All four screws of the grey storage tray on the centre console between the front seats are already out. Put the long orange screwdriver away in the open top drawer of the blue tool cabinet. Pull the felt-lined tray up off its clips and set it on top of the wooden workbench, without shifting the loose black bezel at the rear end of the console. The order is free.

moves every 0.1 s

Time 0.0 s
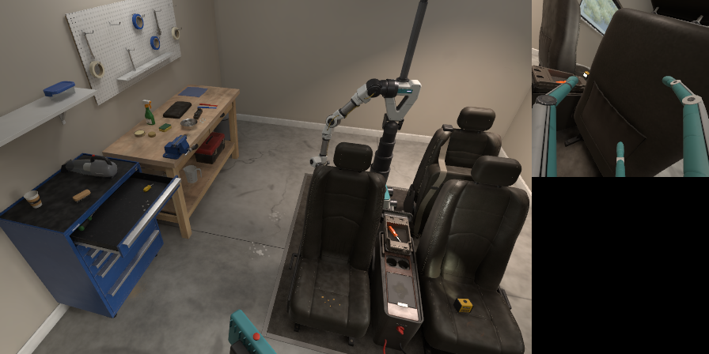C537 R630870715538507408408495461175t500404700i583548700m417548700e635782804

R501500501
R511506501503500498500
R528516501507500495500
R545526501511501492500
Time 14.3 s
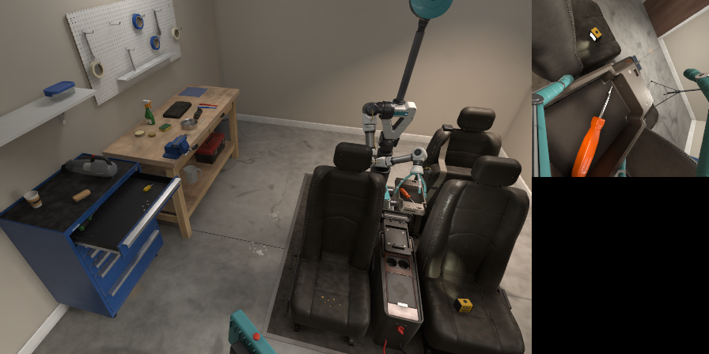C537 R746834639483573434407466486175t500398694i608563682m401561689e701832735

R502475504
hold
hold
R501499501
hold
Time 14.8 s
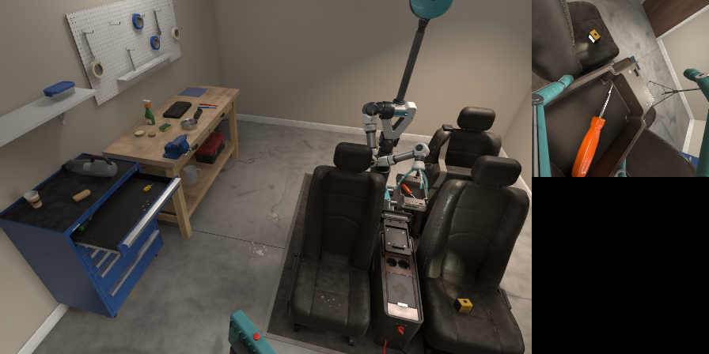C537 R746828640482573434407465486175t500398694i608563682m401561689e703831733

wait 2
R501498501
R501494501e513497507
R501487501e522492514
R501480502e527485520
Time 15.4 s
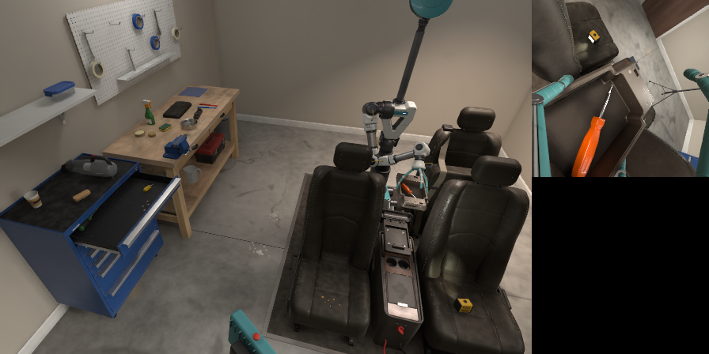C537 R746826640482573434407465486175t500398694i608563682m401561689e707830735

R501475502e526478519
R501471501e527474517
R501468501e527472514
R501470501e522472511
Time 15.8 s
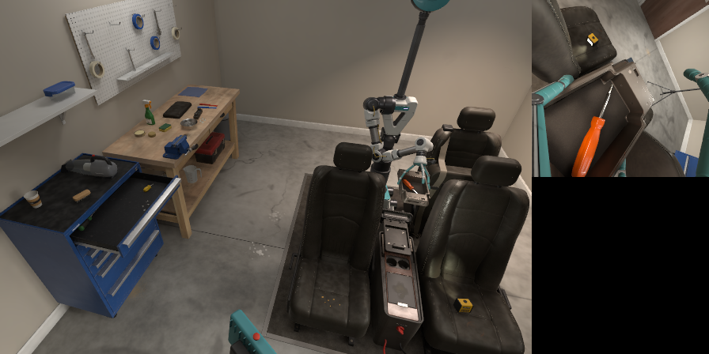C537 R746816640483573434407465486175t500398694i608563682m401561689e716822742

R501473501e517472509
R501475502e514472509
R501475501e514471508
R502474502e515471508
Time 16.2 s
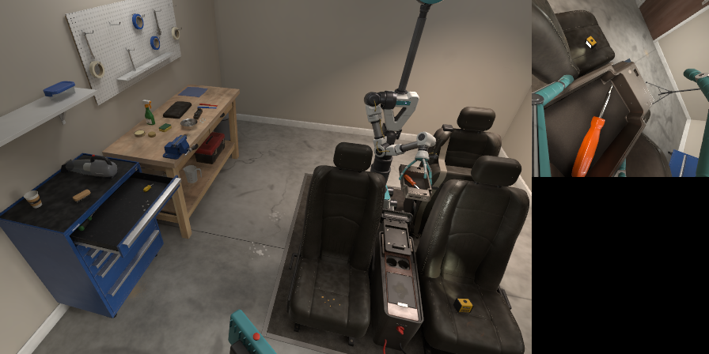C537 R746807640482573434407465486175t500398694i608563682m401561689e722812746

R501475501e513471507
R502475501e513471506
R501475501e513471506
R501475501e514471505
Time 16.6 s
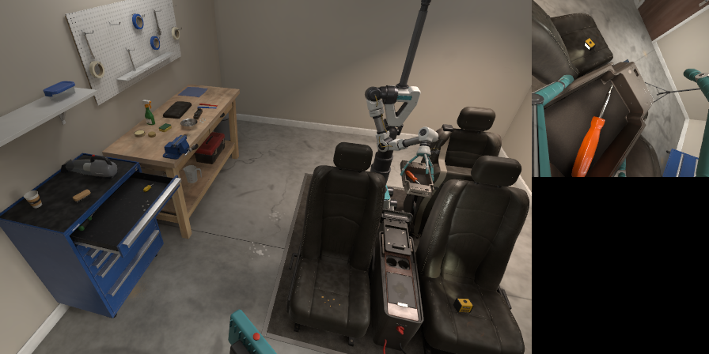C537 R746798640482573434407465486175t500398694i608563682m401561689e726803750

R501475502e514471505
R501475502e513471505
R501475501e514470505
R502475501e515469505
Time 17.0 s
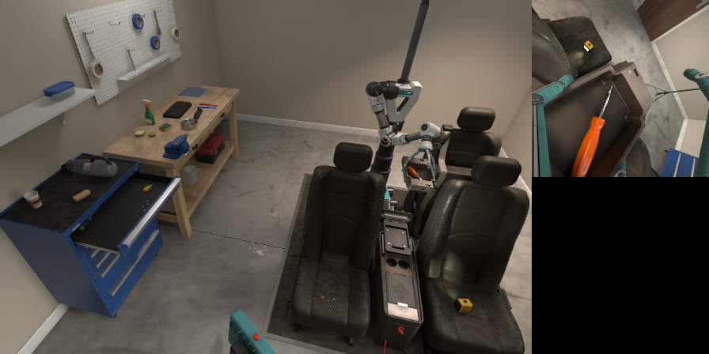C537 R746789640482573434407465486175t500398694i608563682m401561689e731793753

R501475501e515469505
R502474501e513469503
R501476502e508471502
R501481502e502474501
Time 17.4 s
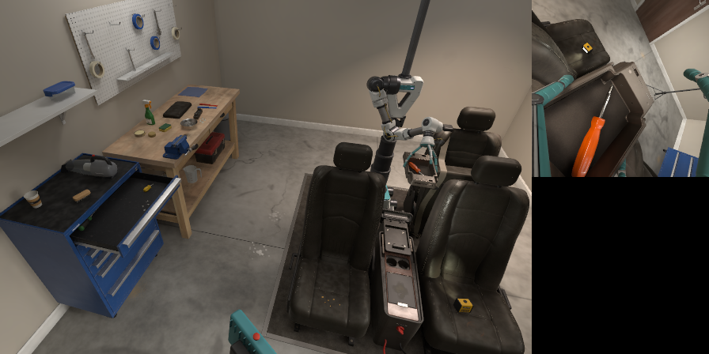C537 R746780640482573434407465486175t500398694i608563682m401561689e735783755

R501486501e499480499
R501493501
hold
hold
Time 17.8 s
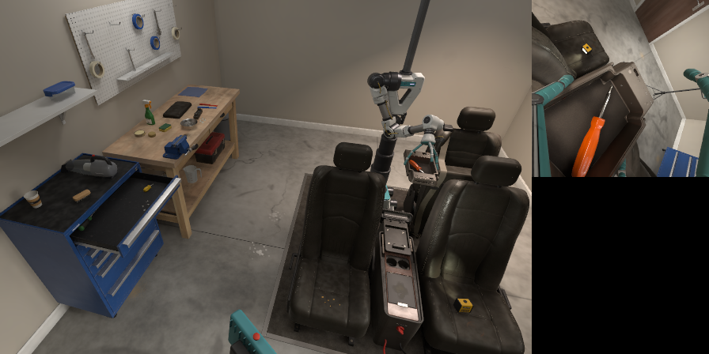C537 R746777640482573434407465487175t500398694i608563682m401561689e734778756

R501499502501500500500
hold
hold
hold
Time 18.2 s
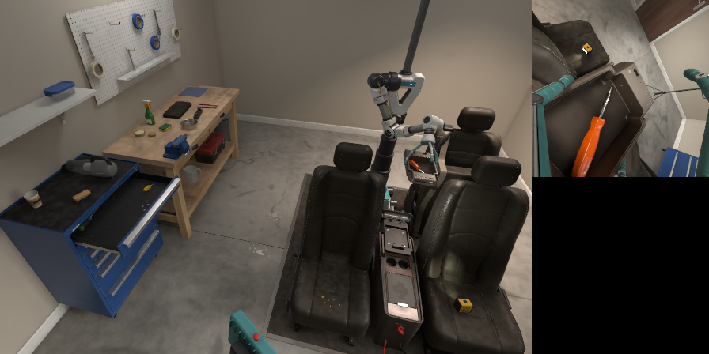C537 R746777640482573434407465486175t500398694i608563682m401561689e734778756

B496497500
B488493500
B479487501
B471482501
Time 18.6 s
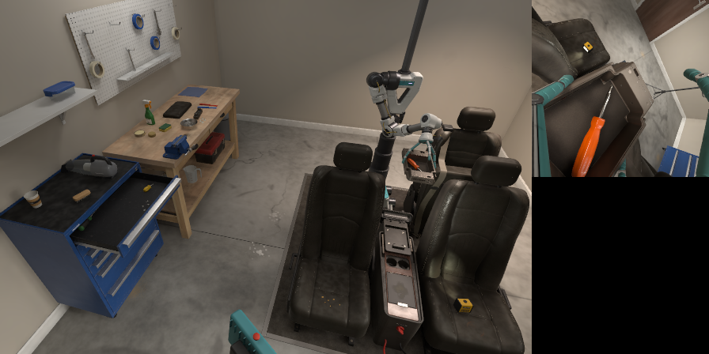C537 R744777647482573434407465486175t500398694i608563682m401561689e732778761

B464477501
R500499500 B458473501
B452470501
B447468501
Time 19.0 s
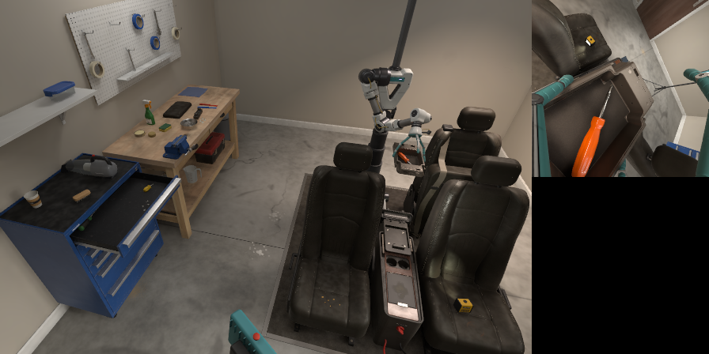C537 R734777667483573434407466486175t500398694i608563682m401561689e723778780

B444466501
B442465501
B441464501
B441464501
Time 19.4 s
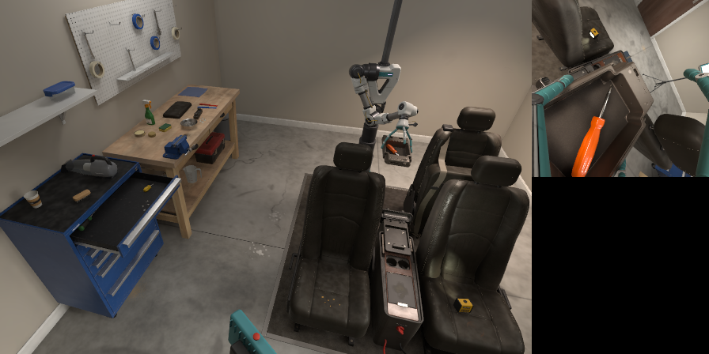C537 R723777694483573434407465486175t500398694i608563682m401561689e712778806

B443465501
B447467501
B451469501
B456472501
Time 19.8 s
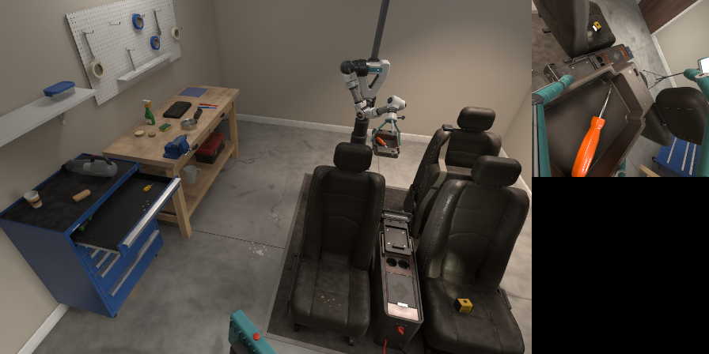C537 R712777718483573434407466485175t500398694i608563682m401561689e700778831

B462476501
B469482500
B477486500
R502501498 B485491500
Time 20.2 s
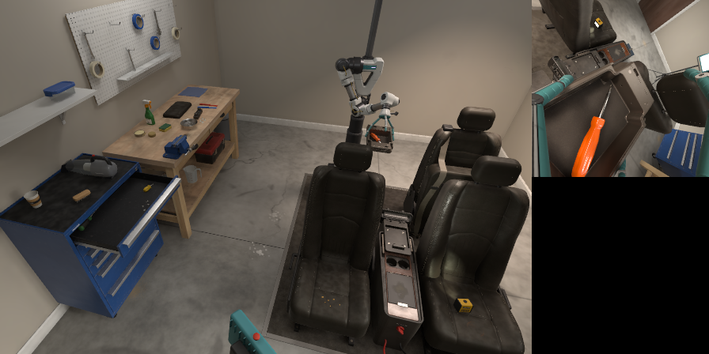C537 R706777732483573434407465485175t500398694i608563682m401561689e694778846

hold
B499497499
B500494497
B498488493
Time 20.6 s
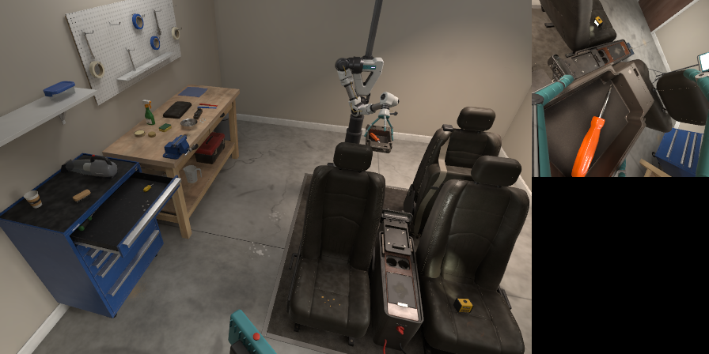C537 R705777732482573434407465486175t500398694i608562682m401561689e692778848

B497483490
B497477487
B496473485
B494469482
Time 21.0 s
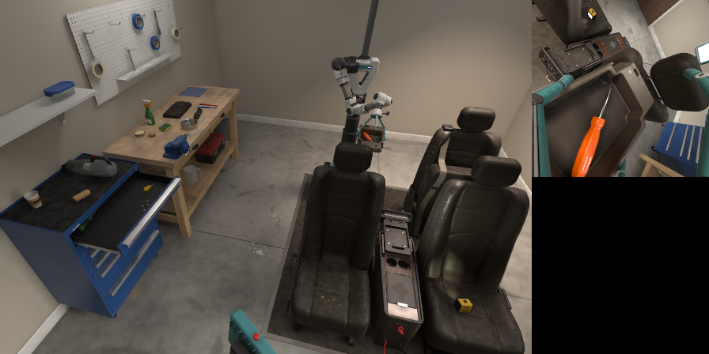C537 R688777735480573435407465490175t500398694i608563682m401561689e682778851

B493465479
B493461476
B492457474
B492452472
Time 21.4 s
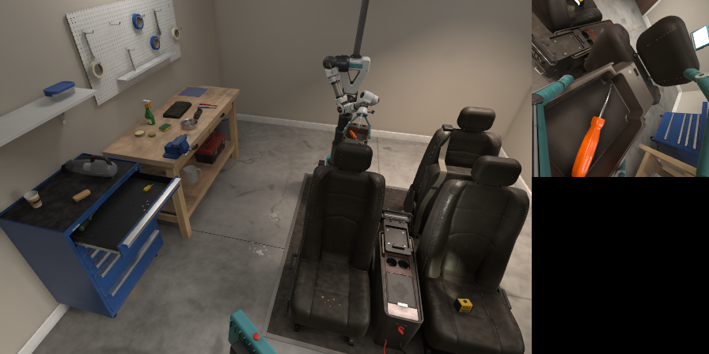C537 R662777742475573437406465496175t500398694i608563682m401561689e664778858

B491448468
B490444466
B490442465
B489439463
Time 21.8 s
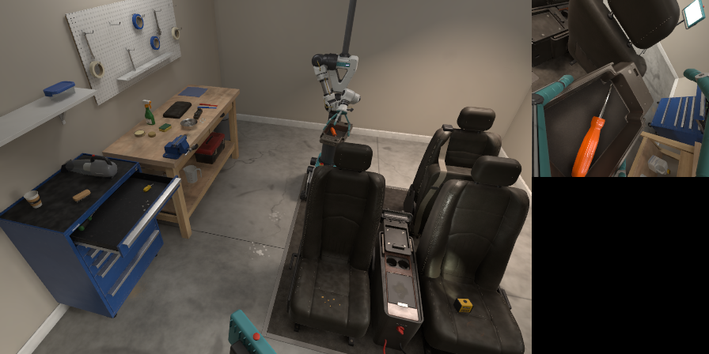C537 R623777755469573440406466506175t500398694i608563682m401561689e639779869

B488437462
B487434461
B486432458
B485429456
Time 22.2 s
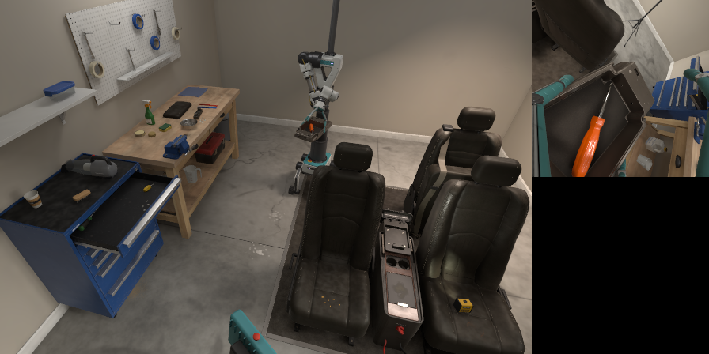C537 R580778775462574444408466518175t500398694i608562682m402561689e612778887

B485429457
B485428458
B485427457
B486427456
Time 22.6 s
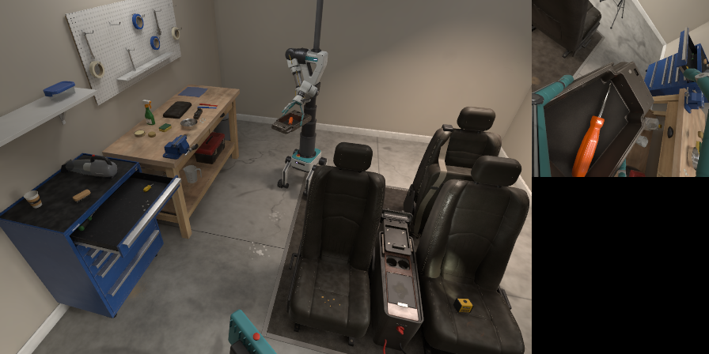C537 R539777803455573449411466529175t500398694i608563682m402561689e585777908

B486426454
B486426455
B485426457
B485426456
